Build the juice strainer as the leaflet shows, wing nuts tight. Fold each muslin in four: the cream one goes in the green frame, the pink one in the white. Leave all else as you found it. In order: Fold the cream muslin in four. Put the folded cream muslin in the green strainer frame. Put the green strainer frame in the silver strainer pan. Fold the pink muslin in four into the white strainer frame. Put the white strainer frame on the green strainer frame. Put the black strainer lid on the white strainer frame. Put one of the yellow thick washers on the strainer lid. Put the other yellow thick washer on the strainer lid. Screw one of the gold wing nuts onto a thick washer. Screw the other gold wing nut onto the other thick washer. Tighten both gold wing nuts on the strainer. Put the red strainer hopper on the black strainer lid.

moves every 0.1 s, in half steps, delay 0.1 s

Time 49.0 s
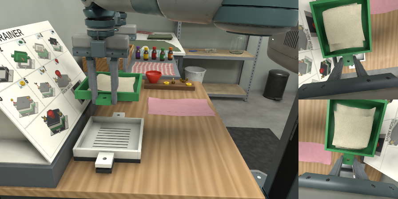C525 R474564442500600500400500502040e525498517 L472564384500600500600500498040e536494333

R487496641498500499500 L485496645e472506566
R486500643 L485498647
R486502643 L487502647
R486504643 L485504647
R486504643 L485504645e483510577
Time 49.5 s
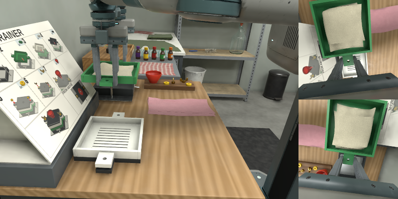C525 R471563473500600500400500502040e532497543 L469563416501600499600499498040e526494361

R486504643 L485504645
R486504643 L485504647
R486504643e510490520 L483504646
R485506640 L484504644
R486506637 L483506640
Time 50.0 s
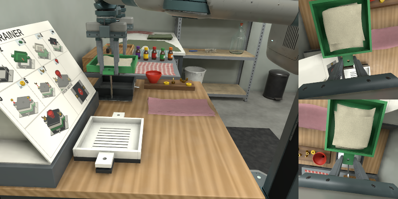C525 R468563500500600500400500502040e538499556 L466564442501600499600499498040e523495384

R487506620 L484506623e508510585
R490508598 L484508604e511506567
R492510569 L486510573
R496514543 L489514547
R497514522 L491514527
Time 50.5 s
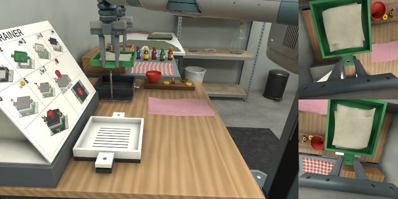C525 R465564521500600500400500502040e544499566 L464565464501600500600499498040e527497413

R499512508 L491512514
hold
hold
hold
hold
R501504498
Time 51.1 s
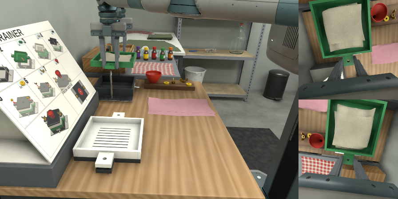C525 R465566523499600500400499502040e544500567 L464566466501600500600499498040e528499417

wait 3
R501506498 L495504503
R501508498 L495506503
R498514499 L494512504
R496518499 L492516504
R496524499 L492522504
R498526499 L492526504
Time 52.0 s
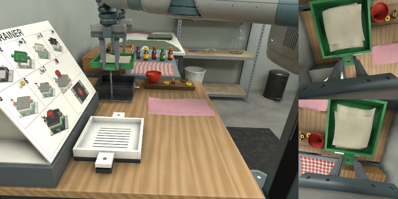C525 R465567523499600500400499501040e544501566 L464568465501600500600499498040e528499418

R501530498 L494528504
R501532498 L495530503
R501532498 L495530503
R501532498 L495530503
R501526498 L495524503
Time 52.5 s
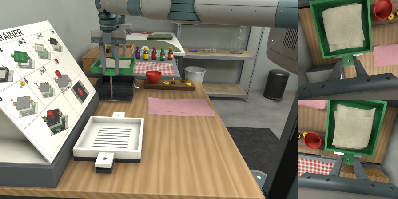C525 R465573523499600500400499501040e544504566 L463574465501600500600499499040e528503418

R500520500 L494518504
R500512500 L496512505
hold
hold
R501504498
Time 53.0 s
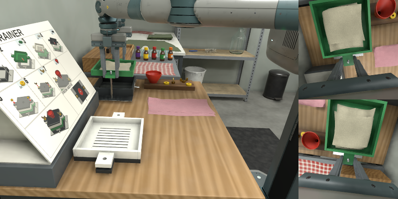C525 R465576523499600500400499501040e544505566 L463576465501600500600499499040e528505418

L495502503
hold
R500506500 L494506504
R500512500 L494512504
R500524500 L494524504
R501540498 L495538503
R501552498 L495550503
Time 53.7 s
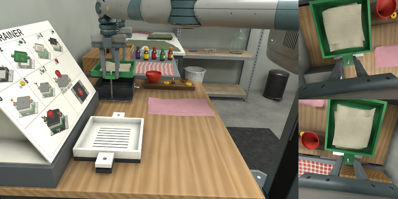C525 R465577523499600500400499501040e544506565 L463577466501600500600499499040e528505418

R501560498e471516454 L495558503
R501558498e471510454 L495558503
R501552498e471510454 L494552504
R501540498 L495540503
R501528498 L495526503
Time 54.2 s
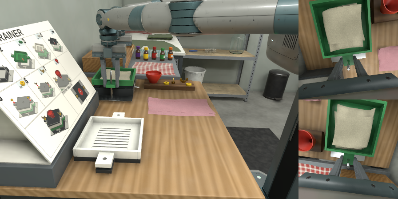C525 R465588523500600500400500501040e543511564 L463588465501600500600499499040e529512419

R501516498501502498522 L494514504501502503522
L494506504
R500504500501502498500 L493502502
R499502502 L494500500
R501492503 L496492501
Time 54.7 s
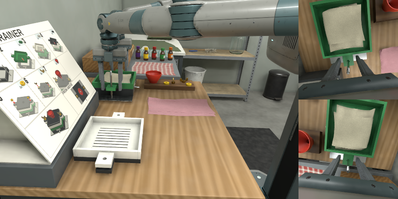C525 R464590522500600500400500502062e543512563 L463590466500600501600500498062e529513418

R501478503 L497478503
R501452503 L497452503e477464435
R501420503 L497422503e475444435
R504398499e479438474 L499400502
R511392493 L507392498
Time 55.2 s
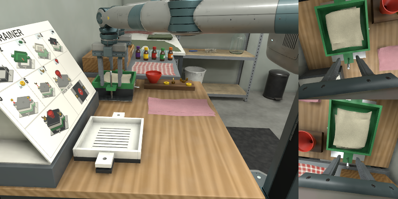C525 R464583523500600500400500502062e543509564 L463583465500600501600500498062e528509417

R527410482498500499497 L526406492500500500497
R550444464 L549442480
R573482446 L573480472501500498497
R590510431 L590508463
R601526424498500499495 L602526458501500498497
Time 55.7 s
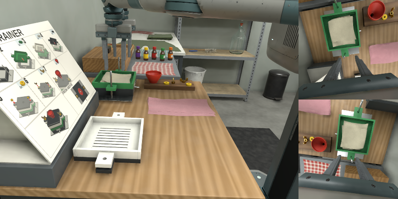C525 R471567517500600500400500502059e546501568 L470567463499600501600501498056e525497404

R606534422e488496485 L608534456
R609536420496500499500e482496477 L609536456503500499497
R611538421e475496468 L609538456
R609538418496500499495 L611538457501500496496
R609536420 L609538456501500496500
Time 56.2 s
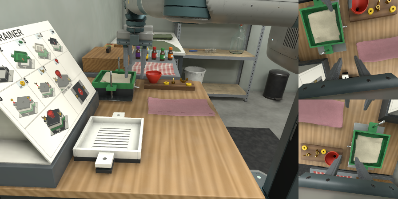C525 R492572501499600499400499502054e550503573 L490572453498600502600502498050e523498382

R609536420496500499497 L609536458501500496497
R609536420 L609536458
R609538420497498497500 L609536458501500498497e522522383
R607536420497498497500 L609538456501500498500e525518382
R604536421496500499495 L607536458501500498497
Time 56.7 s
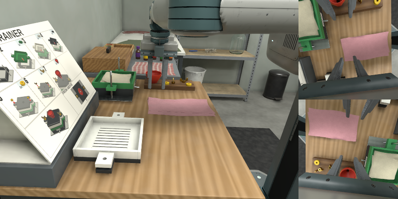C525 R514579484499600498400499502046e548507572 L512579444499600503600501498040e524502367

R603536425496500499500 L604536459501500496500
R589530435e437516403 L589528467
R569524451e441508404 L570524473501500498500
R544516468 L546516484
hold
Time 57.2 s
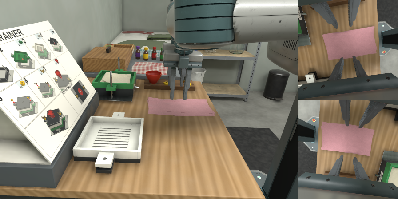C525 R533585469499600497400499502041e543512564 L532585436499600504600501498037e526506358

R509506497
hold
hold
hold
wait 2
R499504504 L499502502
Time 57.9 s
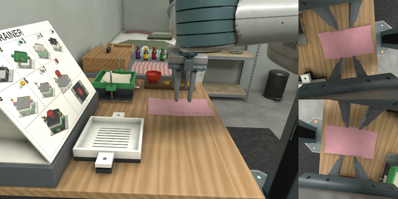C525 R536586467500600496400500502041e542512562 L535586435500600504600500498037e526507357

R496504505 L500502500
hold
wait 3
R499512502 L501510503
R497524501 L501522503
R496544499 L503542503
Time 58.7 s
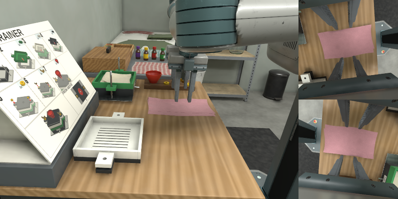C525 R536587467500600496400500502041e542513562 L535587434500600504600501498037e527507357

R496558499 L503558505
R496564499 L505564504
R496560501 L503562503
R497550501 L501550503
R499538502 L501538503
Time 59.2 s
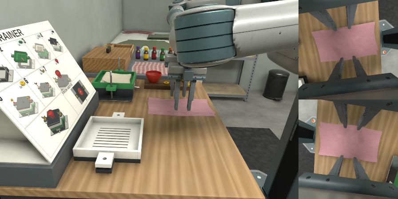C525 R535597467500600496400500502041e542519560 L535597435500600504600500498037e527514357

R501526503 L501526503
R501518504500500500497 L501516503
hold
R501508504500500500490 L499508502500500500490
R501508504498500499490 L499506502500500500490
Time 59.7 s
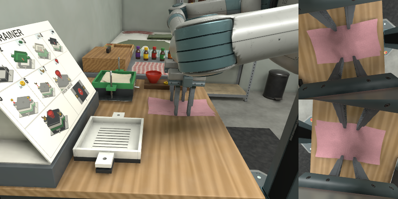C525 R535601466500600496400500502038e542522560 L536601435500600504600500498037e527517357

R501506504498500499490 L499506502500500500490
R501506504500500500490 L499506502500500500490
R501506503500500500490 L499506502500500500490
R501506503501500498491 L499506502500500500492
R503506503501500498494 L499506502500500500494
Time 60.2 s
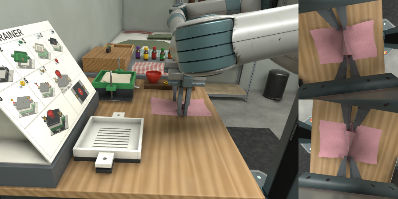C525 R535601466499600496400500502010e542522560 L536601435500600504600500498008e527517357

R503506505501500498495
L499506502500500500495
hold
hold
hold
R501496504 L499496502
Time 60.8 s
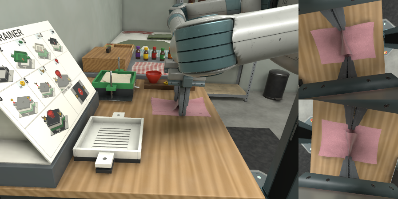C525 R535601466500600496400500502002e542522560 L536601435500600504600500498002e527517357

R501484504 L499482502
R501460504 L499458502
R501436504 L501434503
R501418504 L501418503
R501412504 L501410503
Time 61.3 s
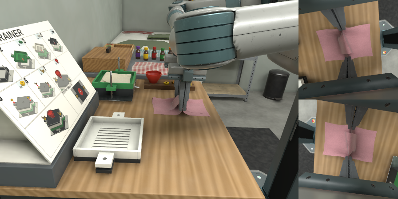C525 R535592466500600496400500502002e542517561 L535592435499600505600501498002e527512357

R500410500e458430442 L501410498e516434432
R498412493500500500500 L499410491
R494414475 L494414473
R492420455 L488420454
R487430432 L484430434
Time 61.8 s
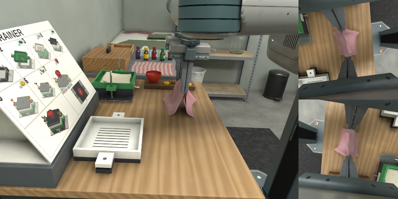C525 R534576464500600496400500502002e540507560 L535575432499600504600501498002e527501355

R484442417 L479442417
R482460403 L477458404
R480476396 L475476397
R479490392 L475488392e595498336
R478498389e451486319 L473498390
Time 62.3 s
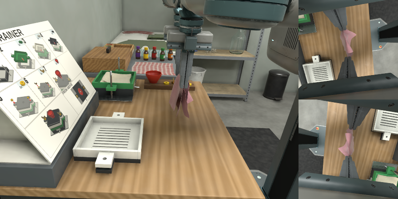C525 R530565443500600496400500502002e530500539 L530565412500600505600500498002e536493333

R479502387e459486320 L474500388
R479502387e467488320 L474500388
R479502387e476488319 L474502388
R478502389 L473502390
R479504398499502504500 L476504401497500503500
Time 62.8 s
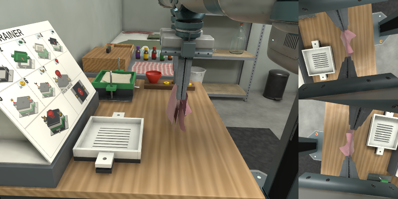C525 R526565422501600497400501502002e526499520 L525565390500600505600500498002e547492317

R481506411498504506500 L478504415498502506500
R485508430499504508500 L482506433497504508500
R486508447499506510500 L484508446499506508500
R489508463 L489508463499506508500
R493508477497504508500 L493506477
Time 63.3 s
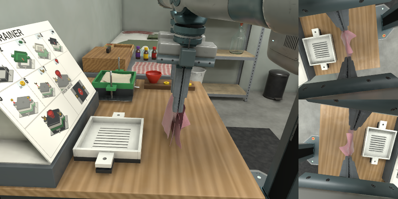C525 R522566404496600497400496505002e524498500 L520566373495600504600505495002e561495303

R496506488
L498502499
hold
hold
hold
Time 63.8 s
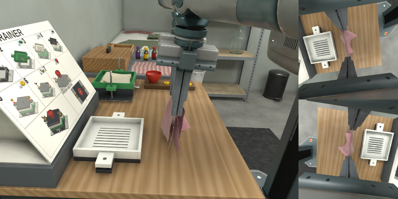C525 R522567402494600496400494506002e525498499 L520567371494600504600506494002e562495302

hold
hold
L502500507
hold
hold
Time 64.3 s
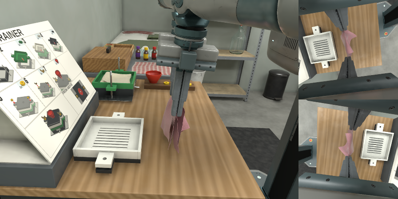C525 R522567402494600496400494506002e525498499 L520567371494600504600506494002e562495301

L502500507
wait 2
R488506504 L490504505
R473510504501500503500 L473510506501502503500
R446520505501502504500 L445520507501502504500
R422528506501502509500 L422528506501500509500
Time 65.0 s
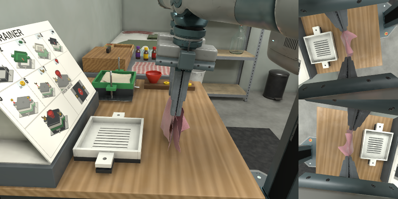C525 R520567402494600496400494506002e525498499 L519567371494600504600506494002e561495302

R410534506501502511500 L410534506501500509500
R405538506501500511500e508514420 L405536506501500511500e509526491
R408538505501500511500e508516418 L407538507501500511500e507528492
R410540506501500511500e509518417 L409540508500500513500e502524494
R411540506501500511500e511520415 L411540506501500511500e502528494
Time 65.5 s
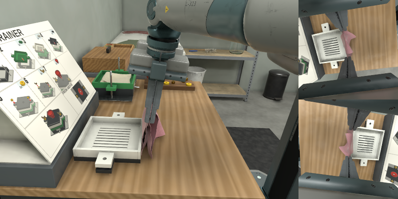C525 R503573403488599497401488507002e525501497 L501573372489599505599512494002e556499307

R413542507501500511500 L413540507501500511500
R415542508501500511500 L416540506501500511500
R420540507501500511500 L420540507501500511500
R422540506499500510500 L422540506501500511500
R426540507499500510500 L424540506501500511500
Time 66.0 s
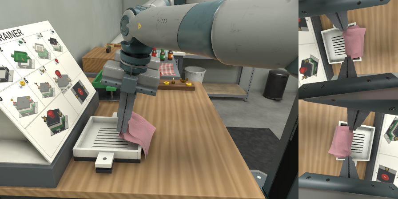C525 R483582403481598498402482507002e525507493 L482582372481598505598519494002e549504314

R430542508499500508500 L430540506
R436542508501500509500 L437540506499500508500
R446542505 L446538505
R456538506 L456538504
R468530506501500504500 L467530504
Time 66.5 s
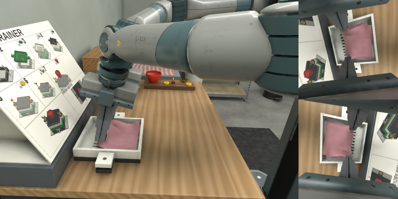C525 R470590404477597498403477507002e526512487 L468590373477597506597524494002e544509320

R479524506499500504514 L477522505501500503514
R485512506 L484510505
R487502506499500502500 L488502504
R488496504 L488496504
R488494504 L488492504
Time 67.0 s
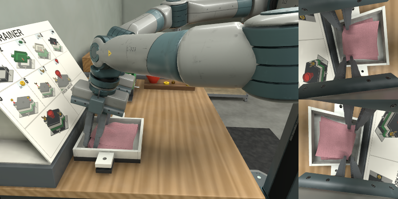C525 R465594404476597498403476507016e527514485 L463593373475597506597525494016e543511322

R492488504 L492486504e513496481
R501478504500500500506e518488420 L501478504498500499506
R511466510501498498500 L511466499499500497500
R521456518500498494519 L522456492498500493525
R538462532501498484500 L538460475497498484500
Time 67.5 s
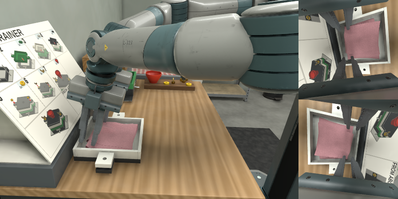C525 R463590404476597498403476506022e527512485 L461590373475597506597525494022e542508323

R548474546502496475520 L550472458496496475520
R557488557504496470500 L560488446494494468500
R558498559504496468507 L561498444494494466507
R551504551503496473500 L553502454494496473500
R537504540503498480500 L540502467496496480500
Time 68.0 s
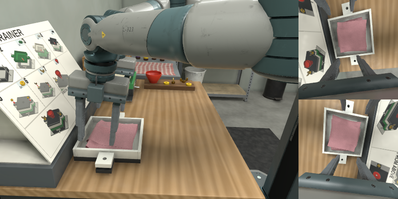C525 R473585413493600499400493504068e525510494 L472585363493600502600507496068e545504319

R521502524502498488500
R513502513
L504500501499500497500
hold
hold
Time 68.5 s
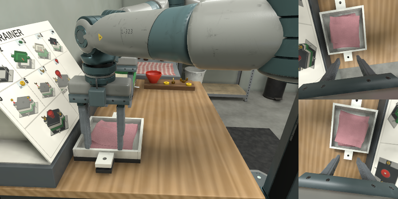C525 R477585417500600500400500502068e525511496 L475585359499600501600501498068e545504319

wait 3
R503500503
hold
hold
R503510503 L504510501
R504520501500500500494 L503520499500500500494
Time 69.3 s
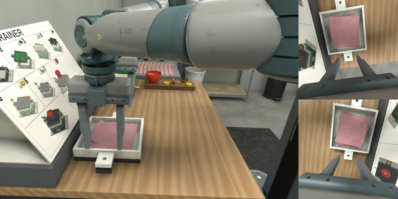C525 R477585417500600500400500502068e525511495 L475585359500600500600500498068e545504319

R504536499 L503536497
R503546499500500500495e515522410 L501546496500500500496
R502554501e515522410 L503552499
R502552501 L502550501
R504542501 L503542503
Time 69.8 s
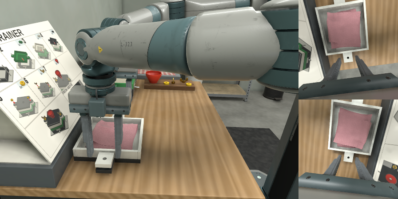C525 R477591416501600500400501503057e526514494 L475591358500600500600500498058e545507319

R503530503 L503530503
hold
R503508505499500502471 L503508505500500500470
R503504505
R503504505
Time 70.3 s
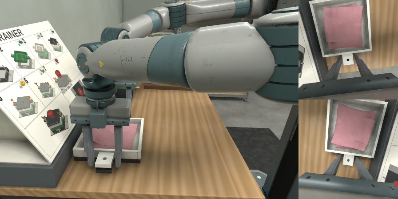C525 R477597416501600500400501502046e526516493 L475597358499600500600501498043e545510319

hold
R503504505500500500500
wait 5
R503496503 L501494503
R503484505 L503484505
R503462511 L501460511e515486480
R501438522 L501436522
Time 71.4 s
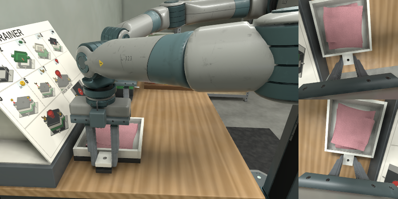C525 R477596416500600500400500503040e526516493 L475596358500600500600500497040e545510319

R500418538 L499416540
R496406558 L496404558
R492400573 L494398574
R492398582e499436504 L493396584
R492402588 L493402590
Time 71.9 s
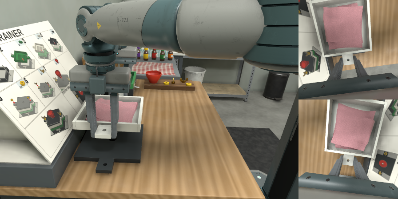C525 R476578425500600500400500502040e525508502 L474579367499600500600501498040e542502322

R491410596 L491410596e482464530
R490434606 L491434609e479472537
R488458618 L489458621
R487482628 L488480631
R487496635 L486494637
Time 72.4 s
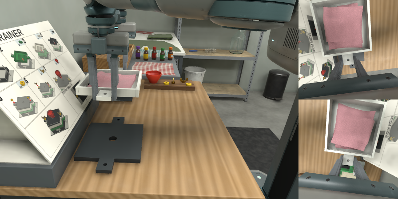C525 R474563445500600500400500502040e526498520 L472564388500600500600500498040e535493336

R486502637e508496534 L485500639
R486504637e511492535 L487502639
R485504639e512490534 L487502641
R485504639e511494529 L487504641
R485504639e512496527 L485502640
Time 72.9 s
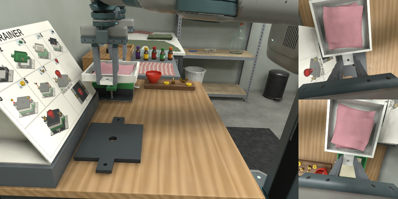C525 R470563473500600500400500502040e531498541 L469563415500600500600500498040e526493358

R485504639e509498522 L485502640
R485506639e510492520 L485502640499500502500
R485506639 L485504640
R485506634500500500500 L484504636
R485506628 L484504630e504510590
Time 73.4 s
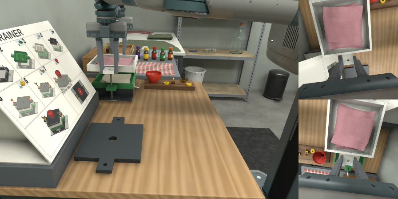C525 R467563501500600500400500501040e538499557 L466564444501600500600499498040e523495386

R486506611 L485506613e509504573
R490508592 L485506594
R494512563 L489510566
R496512539 L488512542
R496514518501502498500 L491512522
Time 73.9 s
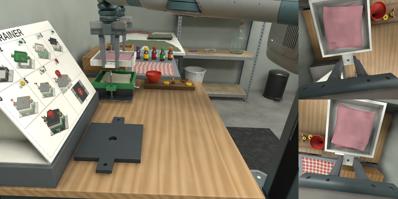C525 R465564521499600500400499501040e543500565 L464565463501600500600499499040e527497412

R497512508 L492510510
hold
hold
R502504501
hold
hold
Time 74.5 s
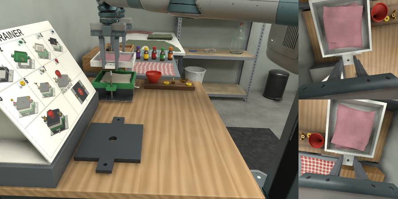C525 R464566522499600500400499501040e544501566 L464566465501600500600499499040e528498416

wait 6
R502506501 L495504503
R502508501 L495506503
R503514499 L495512503
R501518498 L495516503
R501522498 L495522503
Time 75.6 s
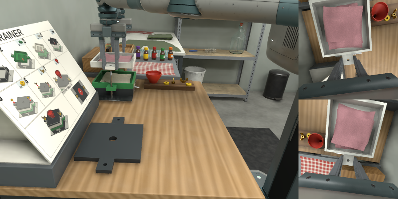C525 R465567522499600500400499501040e544502566 L464568465501600500600499499040e528499416

R500524500 L495524503
R502526501 L494528504
R502528501 L494528504
R502530501 L496530505
R502530501 L497530503
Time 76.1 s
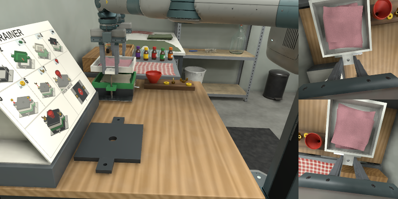C525 R464572522499600500400499501040e544504565 L463572464501600500600499498040e527502416

R502526501 L497524503
R502518501 L494516504
L494510504
hold
hold
